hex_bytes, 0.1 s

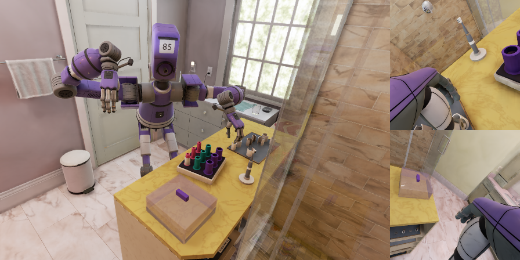R -314 332 807, 0 100 0, 17 0 -99, 96, tips 15 -12 123, 21 106 124, 4 106 125, -13 107 122. L 252 537 957, 0 100 0, -69 0 73, 35, tips 15 -22 124, 24 -71 125, 6 -72 125, -10 -40 66. Base. Camera 621, 4 47 88, 100 -8 0

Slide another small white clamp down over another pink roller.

8008008008008008000008008008008008008008008008008008008007B87F58407EE8127C5A27800800800800800800800800800800800800800800800
